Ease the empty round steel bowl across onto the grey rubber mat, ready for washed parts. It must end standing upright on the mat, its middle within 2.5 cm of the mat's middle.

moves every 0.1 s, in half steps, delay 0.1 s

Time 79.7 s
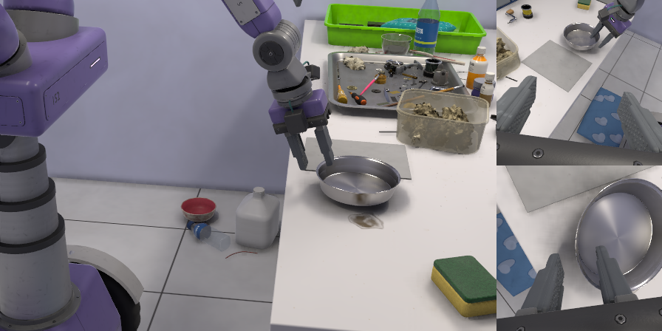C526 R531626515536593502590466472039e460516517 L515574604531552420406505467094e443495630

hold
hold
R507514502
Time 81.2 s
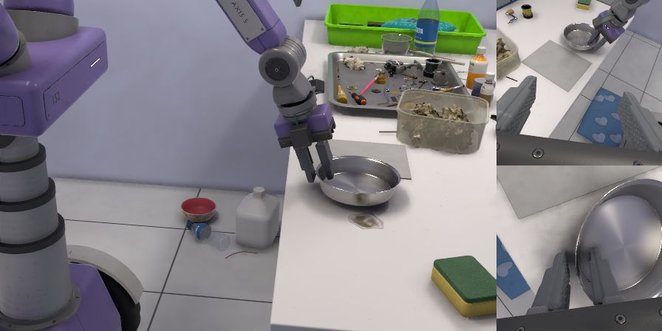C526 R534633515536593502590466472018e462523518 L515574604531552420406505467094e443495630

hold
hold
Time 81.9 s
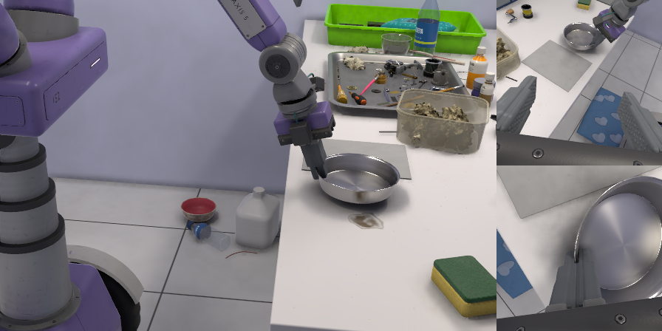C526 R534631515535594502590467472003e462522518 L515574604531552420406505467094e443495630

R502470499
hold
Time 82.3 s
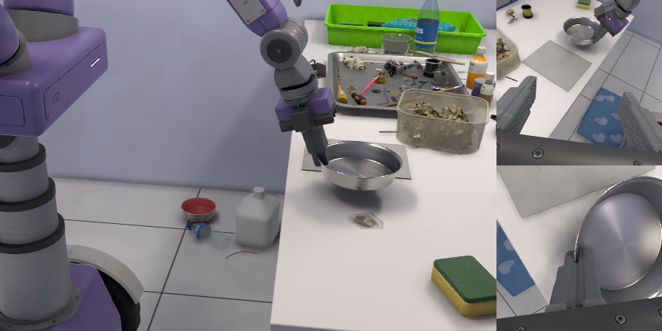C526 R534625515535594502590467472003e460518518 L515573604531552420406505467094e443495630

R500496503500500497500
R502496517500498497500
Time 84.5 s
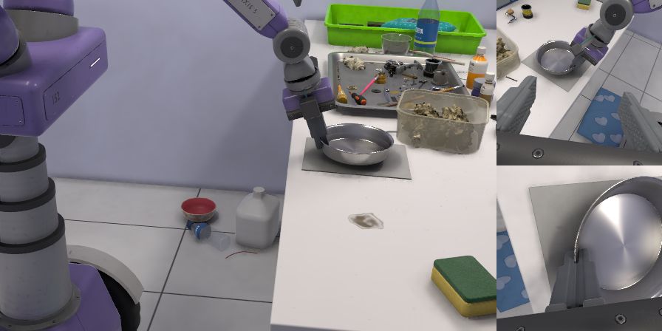C526 R538632550534594510594467492005e459533534 L515574604531552420406505467094e443495630

hold
hold
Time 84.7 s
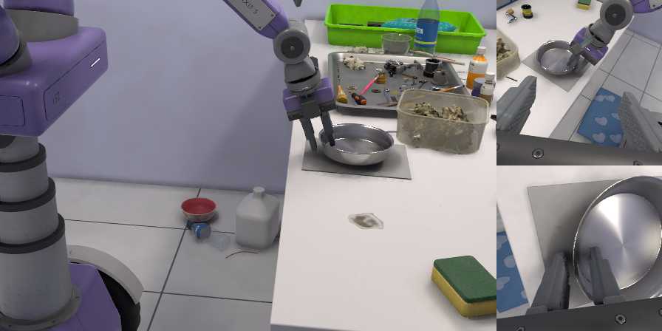C526 R538632550534593510594466492033e459533534 L515574604531552420406505467094e443495630

R500500500
R496488498500500500505
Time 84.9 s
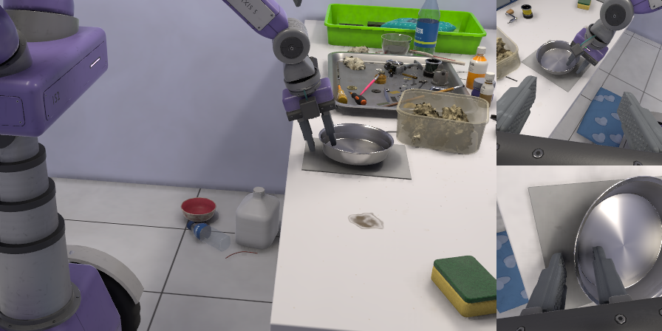C526 R538632550534593510594466492033e459533534 L515574604531552420406505467094e443495630

R489468496
R482442497500500500522
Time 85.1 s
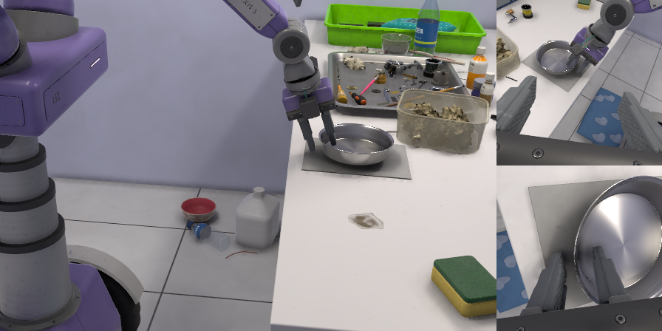C526 R538631550534593510594467492033e458532534 L515574604531552420406505467094e443495630

R478418495
R479408494500500500526
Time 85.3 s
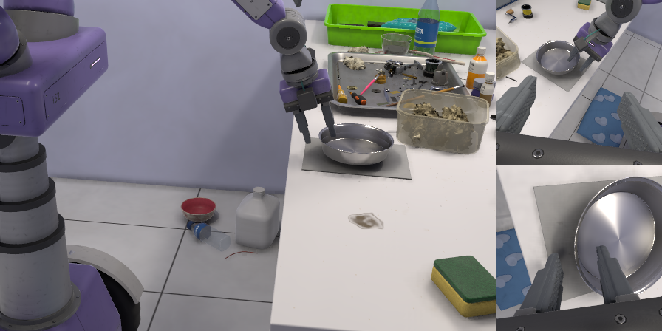C526 R536626549534593510594466492048e457525535 L515574604531552420406505467094e443495630

R482414494
R485432495498500501526
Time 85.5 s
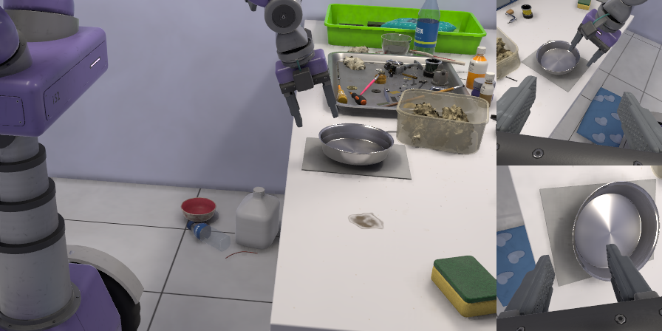C526 R534615549535593510594466492068e454516534 L515574604531552420406505467094e443495630

R489452496
R494472500
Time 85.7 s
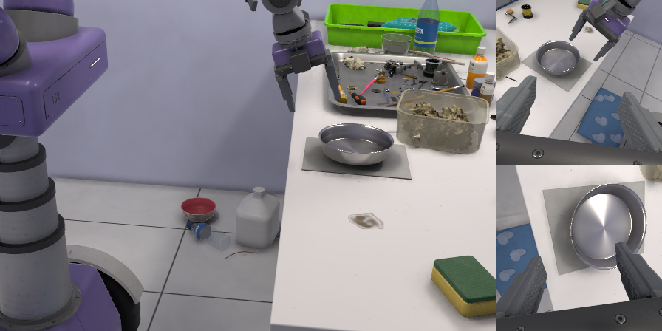C526 R532607548535593510594466492087e451509534 L515574604531552420406505467094e443495630

R499488498
hold
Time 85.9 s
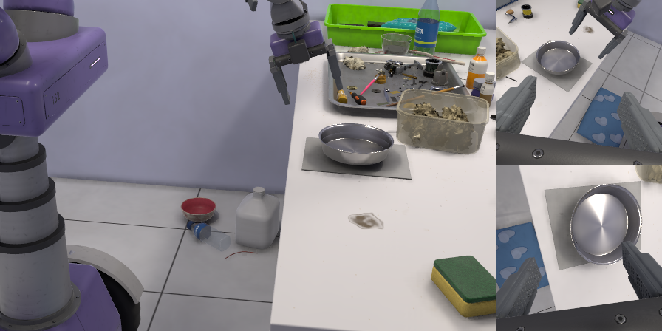C526 R531604548534593510594466492094e450507534 L515574604531552420406505467094e443495630

R500500500
hold
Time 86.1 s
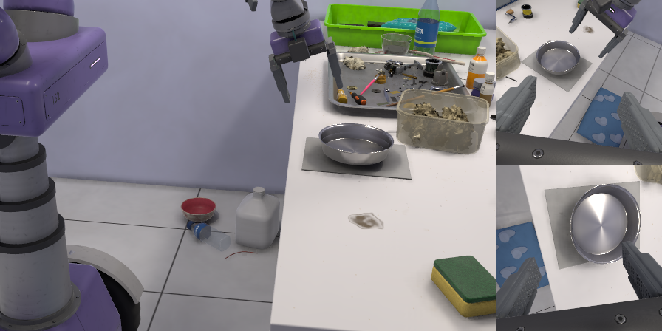C526 R531604548534593510594466492094e449507534 L515574604531552420406505467094e443495630

hold
hold
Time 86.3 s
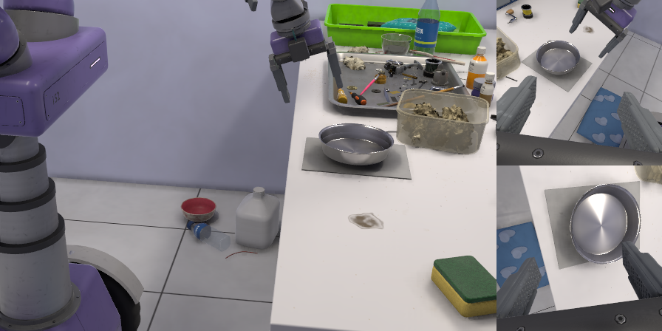C526 R531604548534594510594466492094e449507534 L515574604531552420406505467094e443495630

hold
hold
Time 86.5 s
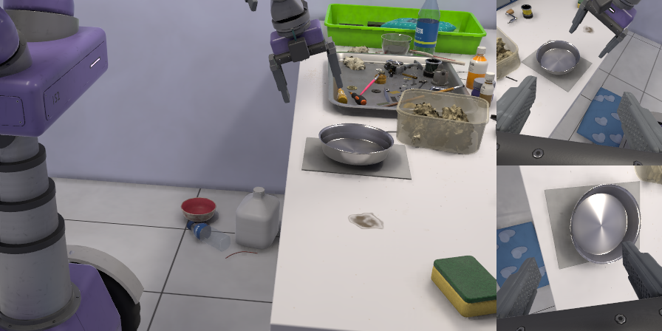C526 R531604548534594510594466492094e449507534 L515574604531552420406505467094e443495630

hold
hold
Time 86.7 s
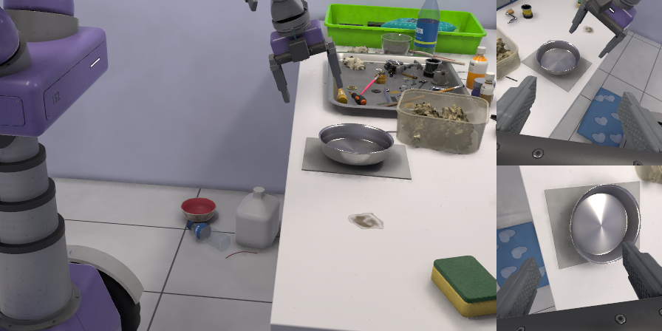C526 R531604548534594510594466492094e449507534 L515574604531552420406505467094e443495630

done
